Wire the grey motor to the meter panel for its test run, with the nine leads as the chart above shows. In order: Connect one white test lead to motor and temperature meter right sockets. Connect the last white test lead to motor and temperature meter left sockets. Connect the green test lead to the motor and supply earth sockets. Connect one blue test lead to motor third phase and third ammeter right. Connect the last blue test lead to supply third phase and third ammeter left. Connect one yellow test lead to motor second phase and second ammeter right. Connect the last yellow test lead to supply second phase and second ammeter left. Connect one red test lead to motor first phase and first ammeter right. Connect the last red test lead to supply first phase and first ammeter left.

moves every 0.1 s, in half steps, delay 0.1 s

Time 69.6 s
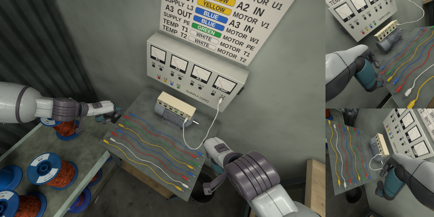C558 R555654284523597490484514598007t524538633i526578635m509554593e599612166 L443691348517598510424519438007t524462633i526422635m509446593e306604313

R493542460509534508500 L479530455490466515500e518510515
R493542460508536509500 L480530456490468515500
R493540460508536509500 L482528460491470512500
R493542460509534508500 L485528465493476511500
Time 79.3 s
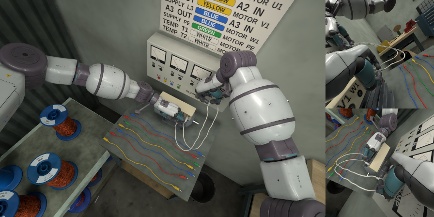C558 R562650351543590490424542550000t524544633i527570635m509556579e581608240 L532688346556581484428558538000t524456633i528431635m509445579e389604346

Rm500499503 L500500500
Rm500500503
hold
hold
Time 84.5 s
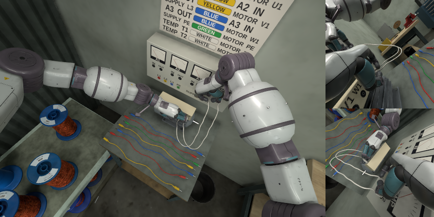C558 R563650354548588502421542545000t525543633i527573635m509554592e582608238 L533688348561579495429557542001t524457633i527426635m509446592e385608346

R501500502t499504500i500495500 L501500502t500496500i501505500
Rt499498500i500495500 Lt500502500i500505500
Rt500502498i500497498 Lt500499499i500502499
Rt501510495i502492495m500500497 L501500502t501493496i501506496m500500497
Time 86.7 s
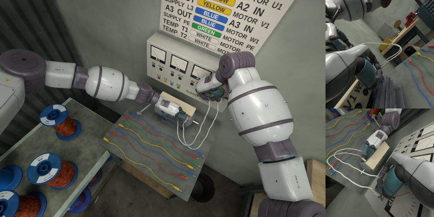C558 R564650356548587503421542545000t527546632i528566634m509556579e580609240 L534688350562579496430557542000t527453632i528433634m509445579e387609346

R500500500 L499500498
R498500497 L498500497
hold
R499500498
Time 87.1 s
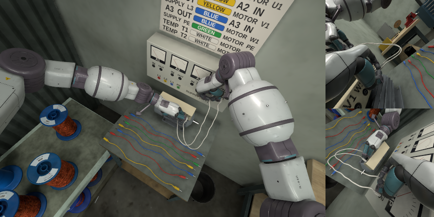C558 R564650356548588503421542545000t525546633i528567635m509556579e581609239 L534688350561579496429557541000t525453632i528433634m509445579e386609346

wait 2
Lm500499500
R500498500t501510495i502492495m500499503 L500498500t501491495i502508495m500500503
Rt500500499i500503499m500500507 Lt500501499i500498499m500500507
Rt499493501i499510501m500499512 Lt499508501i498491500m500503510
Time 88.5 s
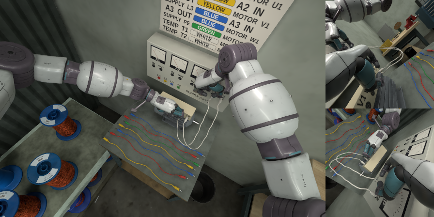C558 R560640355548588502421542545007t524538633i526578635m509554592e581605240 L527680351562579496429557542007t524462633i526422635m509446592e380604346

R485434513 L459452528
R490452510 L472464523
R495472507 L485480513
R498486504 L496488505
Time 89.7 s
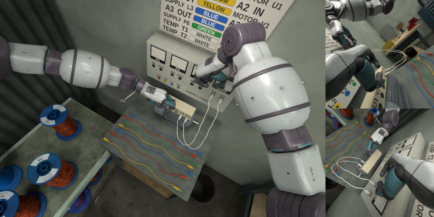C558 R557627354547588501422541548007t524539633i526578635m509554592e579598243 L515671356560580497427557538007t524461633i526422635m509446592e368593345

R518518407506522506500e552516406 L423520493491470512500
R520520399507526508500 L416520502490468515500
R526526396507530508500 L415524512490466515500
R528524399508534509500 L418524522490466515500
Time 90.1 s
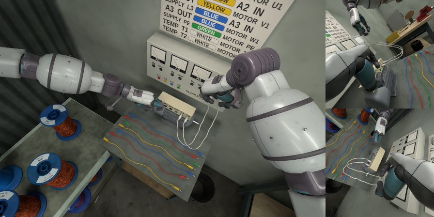C558 R561631334544590498430536562007t524539633i526578635m509554592e590602223 L498675356552585504415551515007t524461633i526422635m509446592e352592341

R525528410507536512500 L419524528489466513500
R520532422507538512500 L417522529490466515500
R514538439508538509500 L417524529490466515500
R509540456508536509500e512512429 L420520529490464515500
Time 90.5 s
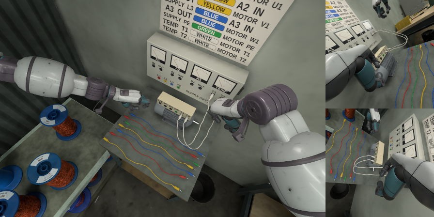C558 R566638315536593493448526582007t524539633i526578635m509554592e597607200 L479680362542590509410542489007t524461633i526422635m509446592e337591334

R506544467509536511500 L421524527488464516500
R505544472509536511500 L427524525490466515500
R503546473509536508500 L441524518490466515500
R503548473509536508500 L456528504491466517500e482512489
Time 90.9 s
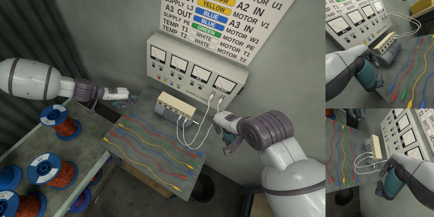C558 R567647307527596490471517594007t524539633i526578635m509554592e599610186 L462686368530595511413532462007t524461633i526422635m509446592e326589329

R503546473510536510500 L474528494491466517500e493528495
R503546473510536510500 L486530487490466515500e505524504
R503548473508536509500 L491530484490464515500e519518512
R505550472508536509500 L495532482491464517500
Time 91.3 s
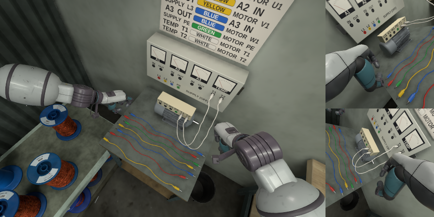C558 R567658301517598491498509600007t524539633i526578635m509554592e599614176 L456692366517598509424519438007t524461633i526422635m509446592e324593327

R503542473509536508500 L496528484491466517500
R502546471509536508500 L495530482490468515500
R501550474509536508500 L497528486493472511500
R499554478508532507500 L498528488494478510500
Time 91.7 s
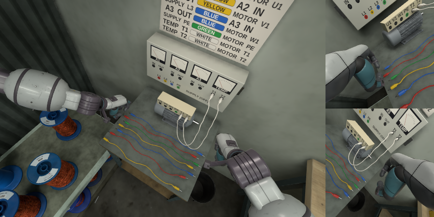C558 R567668296508599494525504597007t524539633i526578635m509554592e599617167 L454699362505600504441506419007t524461633i526422635m509446592e330596331

R497564486506526506500e495516482 L499522494496486509500
R495574491506522506500e493522492 L501516497499494505500
R493582500505518504500e493532500
R490590503504514502500e491540508 L499506498
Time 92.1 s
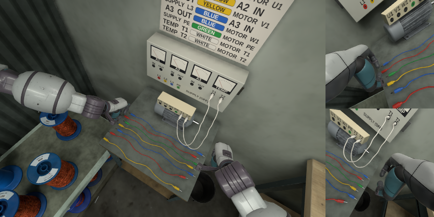C558 R566683293502600498543501590007t524539633i526578635m509554592e597621163 L453703361500600501448501414007t524461633i526422635m509446592e335597334

R491580505503510501500 L501498502500500500500
R490576503503508501500
R493560504503506501500
R497542502501504502500 L502500499
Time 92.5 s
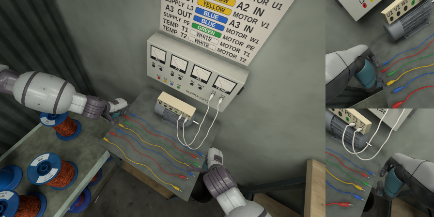C558 R564700294501600500550500587007t524539633i526578635m509554592e595630165 L453704361500600501449501414007t524461633i526422635m509446592e335597334

R500522500
R499510498
hold
hold
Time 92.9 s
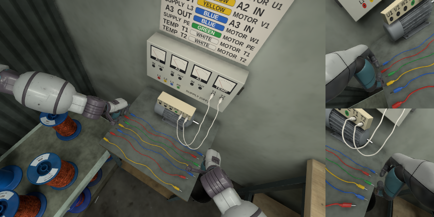C558 R564704294500600500551500586007t524539633i526578635m509554592e594633165 L453703361500600501448501414007t524461633i526422635m509446592e335597334

hold
R497516502 L507514496
R491532505 L514528492
R486554508502500499500e493524516 L524548486500498500500e537524516
R484564509 L531558485e545530518
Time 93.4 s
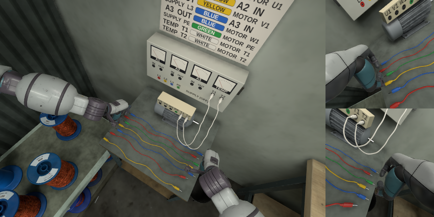C558 R563707294500600500551500586007t524539633i526578635m509554592e594635166 L454707360500600501448501414007t524461633i526422635m509446592e338599335

R490562506 L524560486e540534514
R493550504 L516550491e526530508
R495532503 L505536497e514522504
R492518502 L497524499e504514500
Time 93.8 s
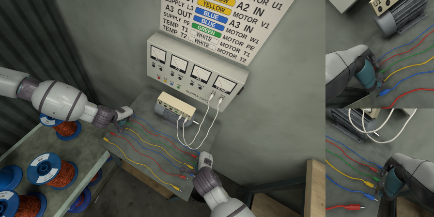C558 R561720296501600500551499586007t524539633i526578635m509554592e592640169 L460719357500600501449501414007t524461633i526422635m509446592e346606338

R490508506 L495512503e499504498
R488506507 L495508503
R490506506t501500500
R495506503
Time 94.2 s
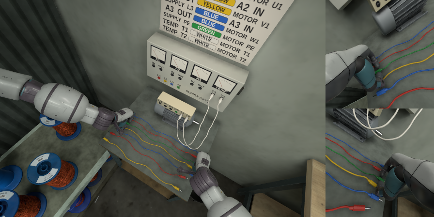C558 R559722297501600501551499586007t523539633i526578635m509554592e591642170 L459722358500600501449501414007t524461633i526422635m509446592e347607338

Li500500501
Rt502499501
hold
Rt502498501
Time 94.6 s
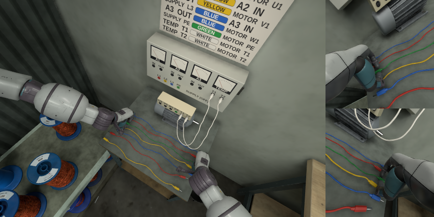C558 R558723297500600501551499586006t523540632i526578635m509554592e591643171 L459722358500600502449501414006t524461633i526422635m509446592e347607338

Rt501500501i500498500 Lt501499500i500501501
R498506501t501504501i501495500 Lt500495500i500505500
hold
R501506502t501503501i501495500 L498504501t500496500i501505500
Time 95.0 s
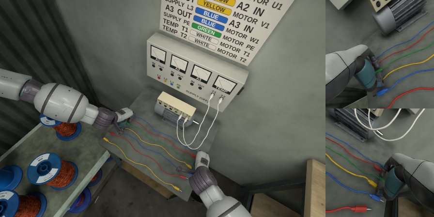C558 R558723298500600501551499586004t524541633i527575635m509554592e591643171 L459722358500600502449502414004t524460633i527424635m509446592e346607338

Rt500503500i500495500 L498504501t500497500i500504501
Rt500498500i500495500 Lt500501500i500504501
Rt501499499i500500499 Lt500499499i500501500
Rt501502498i500499498m500500498 Lt501496498i501503498m500499498
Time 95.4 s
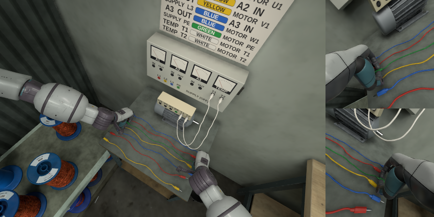C558 R559723298501600501551499586000t524543633i527570636m509554592e591643171 L459722358500600502449502414000t524457634i527429636m509446592e346607338

Rt501506498i501497498m500499496 Lt501493497i501505497m500501496
Lm500500496
Rm500500496 L498502501m500500496
R499500498i500496499m500500496 L498496501m500500496
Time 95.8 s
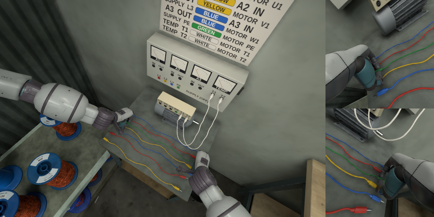C558 R559723298501600501551499586000t524544632i527571634m509553589e590643171 L459722358500600501449501414000t524456633i527429634m509446589e346608338

R497492499m500500496 L500488500m500500496
R498480501i501495498m500500496 L502476499m500500496
R497470502t500503499i500496498m500500496 L503468498
R497470502t500501500i500498499m500501497 L505472497m500500496
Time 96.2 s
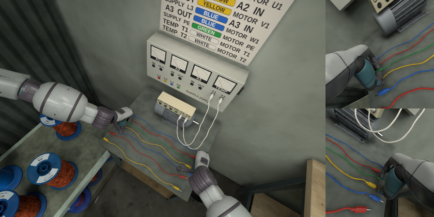C558 R558721298501600501551499586000t524544632i527570635m509554584e591642171 L459719358500600501449501414000t524456633i527430634m509446584e345606338

R495478503m500501499 L504482495
R497490502m500501501 L503492498
Rt500502499m500500502 Lm500498499
L500500500
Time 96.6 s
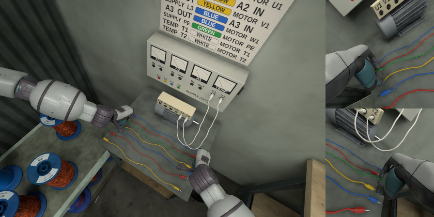C558 R557716298501600501551499586000t524544633i527570635m509555582e591641171 L460715357500600501449501414000t524456633i527430634m509446580e345604338

hold
R499498498
R496494498500496500500 L499496494501504497500e497494499
R492486493499492498500 L499488487501508497500
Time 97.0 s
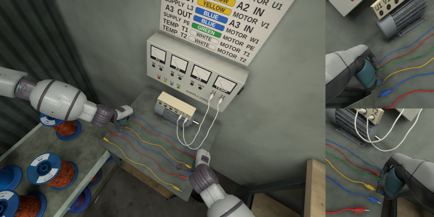C558 R557716298501600501551499586000t524544633i527570635m509554583e591641171 L460715357500600501449501414000t524456633i527430634m509444579e345604338

R483472487500484496500 L498474476503514494500
R476458482500478496500 L498464464504520491500
R468446477500472496500 L496454452505526488500
R464438472499468494500e515456478 L497446446504530486500
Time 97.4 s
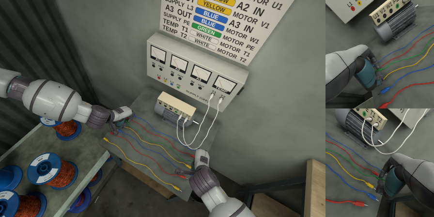C558 R554710296503600501541498591000t524544633i527570635m509554583e593638169 L460710352505600503441505420000t524456633i527430634m509444579e339602335

R460434470499464494500t501503499i501497499e515452478 L498442444505532485500
R461432472499464494500m500501499e513454479 L499444445504534484500e444480467
R462428478499464494500t501504498i501496498m500501498 L506452450504536484500e457484474
R463420487499462494500m500501497 L516458459505536485500e471488482
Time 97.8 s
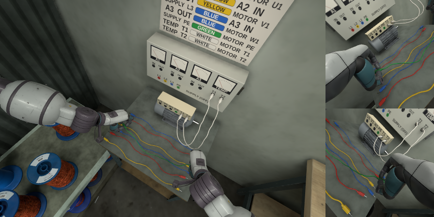C558 R546696290508600502516497599000t524544633i528570635m509555583e596628164 L460697340516599506425516436000t524456633i527430634m509444579e327599329

R466416497497462495500t501505498i501495498 L527470471505534485500e489494493
R466410505497464495500m500500498 L537480481504534484500
R468406513497464495500t501505498 L547488489504534484500
R470406520499464494500i500495497 L553494495504534484500
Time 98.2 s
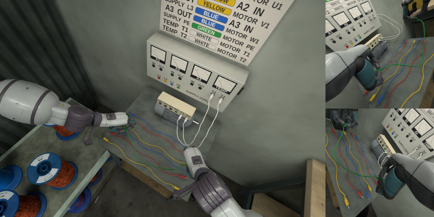C558 R538677288513599504488497599000t524544633i528570635m509556580e598620164 L466690333528596506413527459000t524456633i527430634m509444579e324597327

R473410529499462494500 L555496503505534485500
R478420538497462495500 L552496507505536485500
R488430551497464495500 L551496517504536484500
R492442562499464494500e501480571 L551500524504534484500
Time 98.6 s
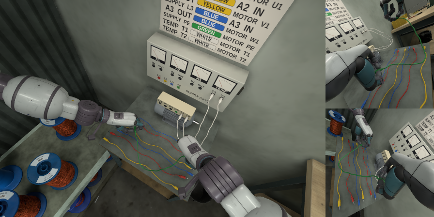C558 R532658294517598508461499592000t524544633i527570635m509556579e599614173 L478688333538592501409538484000t524456633i527430634m509444579e331598331

R495450572499464494500e500482576 L548500528504534484500
R499456574499464494500e496486578 L546500532505534485500
R500460576499464494500 L547502533505534485500
R502460577501464493500 L548498532507532484500
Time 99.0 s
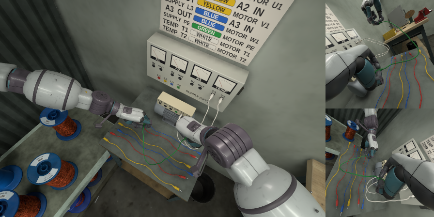C558 R531647309519597512438503578000t524544633i527570635m509556579e599611190 L488688338548588494413548510000t524456633i527430634m509444579e341600336

R503462579501466495500 L550500531505530485500
R506464579500470496500 L554500529505528488500
R511470584500478496500 L562502524504522491500
R516478585500484496500e476486576 L570504518503516494500
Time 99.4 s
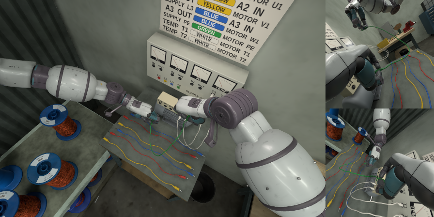C558 R532639326519597517420506560000t524544633i527570635m509556579e595609208 L500687344554583486423555532000t524456633i527430634m509444579e355605341

R522486582501490497500e477486568 L571506512502508496500
R524490578e476490560 L571502512501502497500
R522496566502500499500 L561504509
R522498554 L549500509
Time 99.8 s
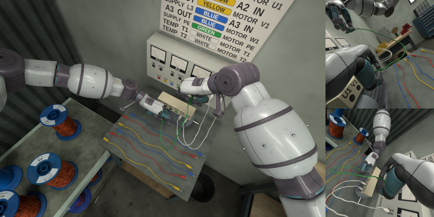C558 R536635344519597518415507552000t524544633i527570635m509556579e590606224 L515688348555581482428558538000t524456633i527430634m509444579e372609344

R517504538 L533502509
R512506525 L521500509
R508504514t500504499 L513498506
R504502507t500503499i501497498 L506498503
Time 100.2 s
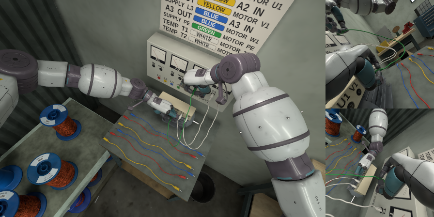C558 R540636354519596518415507553000t524544633i527570635m509556579e586607230 L523689350556581482428558538000t524456633i527430634m509444579e380610345

R502502503t500502500m500500502 L503500501502500499500
Rm500500503
R500500500m500499503
Ri500497499m500499502
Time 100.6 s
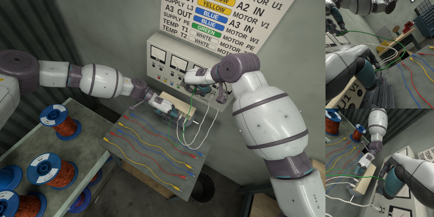C558 R541636355520596518415507553000t524544633i528570635m509555581e586607231 L524689350556581483428558539000t524456633i527430634m509444579e381610345

hold
L500500500
L501500502
L503500505
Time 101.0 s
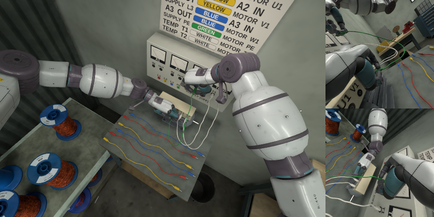C558 R541636355520596518415507553000t524544634i527570636m509554583e586607231 L524688350556581483428558539000t524456633i527430634m509444579e380610345

L505500509
L506500510
L505500513
L507500512501500502500
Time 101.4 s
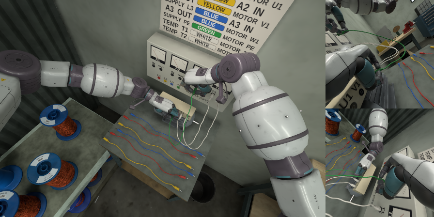C558 R541636355520596518415507553000t524544634i527570636m509554583e586607231 L525688352556581483428558539000t524456633i527430634m509444579e382611345

L508500509
hold
L499502503
L499500503
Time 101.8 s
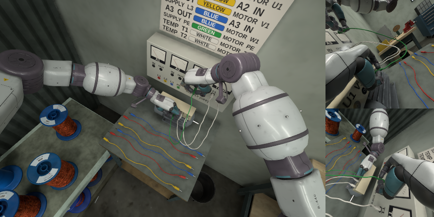C558 R541636355520596518415507553000t524544634i527570636m509554583e586607231 L526688354555582483428557539000t524456633i527430634m509444579e384610345

hold
hold
L499498503503498498500t501494497i501506497
L499496503507494496500t501489495i502511495m500500501
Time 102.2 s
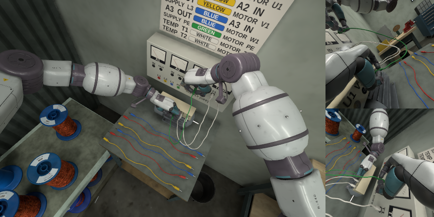C558 R541636355520596518415507553000t524544634i527570636m509554583e586607231 L526688354555582483428557539000t524456633i527430634m509444579e384610345

L498494504509492495500t502485493i503514493
L497492502508492493500m500501500
L498492504t502485493i502514492m500500499
L502494503503498498500
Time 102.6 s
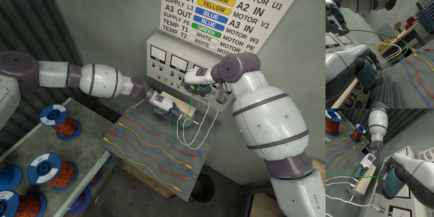C558 R541636355520596518415507553000t524544634i527570636m509554583e586607231 L526687355559580491428557538000t525455633i530430635m509444580e379612345

L506496506
L505498509
L504500511500500500500
L503500510
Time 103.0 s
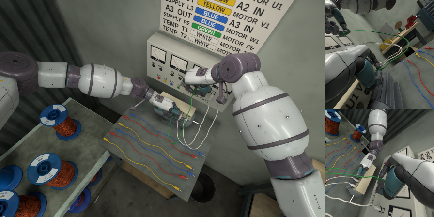C558 R541636354520596519415507553000t524544634i527570636m509554583e586607231 L526687355560580492428557539000t525455633i528430635m509444579e379612345

hold
hold
Lt501488494i502511493
L499500503t500496498i500504498
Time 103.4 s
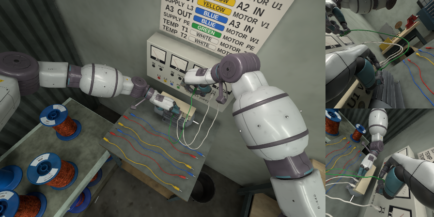C558 R541636355520596518415507553000t524544634i527570636m509554583e586607231 L527687356559580492428557539000t525455633i528430636m509444579e380612345

L498500501t500501500i500499500
hold
L498500497t500501500i500499500
L497504490502500499500t500501500i500499500
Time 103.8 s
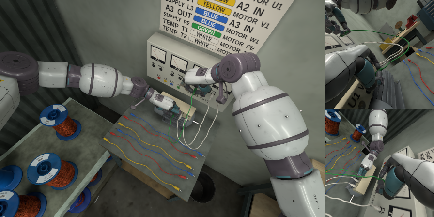C558 R541636355520596518415507553000t524544634i527570636m509554583e586607231 L527687356560580492428557539000t525456633i528429636m509444579e379612345

L495506487505500497500t500503500i500497500
L497506486505500497500t500503500
L498502488505500497500
L497502490t499500500i500499500m500501505
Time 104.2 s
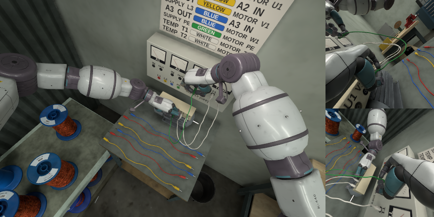C558 R541636355520596518415507553000t524544634i527570636m509554583e586607231 L526688354561579494429557540003t525459633i528426636m509444579e377613344

L498502497503500501500i499499500m500502509
Lm500502509
L500500500m500500507
Lm499499505
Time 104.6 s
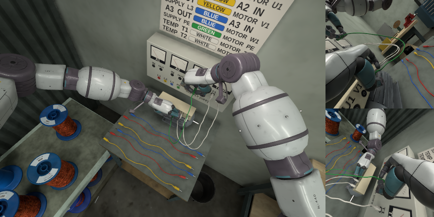C558 R541636355520596518415507553000t524544634i527570636m509554583e586607231 L526688353561579496429557542003t524459633i527425636m509446587e376613344

Li500501500m499499504
Lt500496500i500505500m500500502
Lt500495500i501506500
L501500502t500495500i501506500
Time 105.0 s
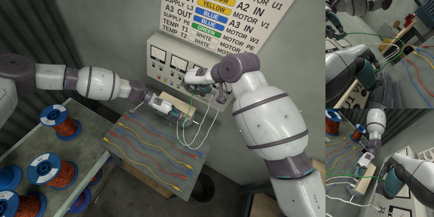C558 R541636355520596518415507553000t524544634i527570636m509554583e586607231 L525688353561579496429557542001t524458633i527426636m508446593e376614344

Lt500496500i501506500
Lt500499499i500503498
Lt501492496i502509495m500500497
Lt502486493i503513492m500501496
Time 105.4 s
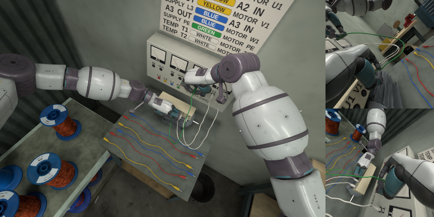C558 R541636355520596518415507553000t524544634i527570636m509554583e586607231 L526688353561579496429557542000t524455634i527432637m509446593e376614344

L503500501t502485493i503514492m500500496
Rt501504498m500500501 L505500504m500500496
L508500509t502485492i501515491m500500496
L509502516m500500496
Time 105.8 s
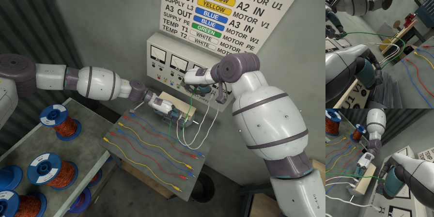C558 R541636355520596518415507553000t524544634i527570636m509554583e586607231 L526688353561579496429557541000t525453633i528433635m509446588e377614344

L510502517m500500496
L512502521500500500500m500500496
L513502523
L514504520m500499497
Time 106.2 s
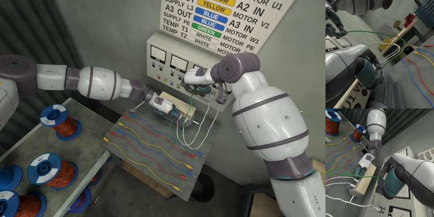C558 R540635354520596519415507553000t524544633i527570636m509554584e586607231 L527688355561579496429557542000t526453633i529433635m509446582e378614344

L513504523
L513504523
hold
hold
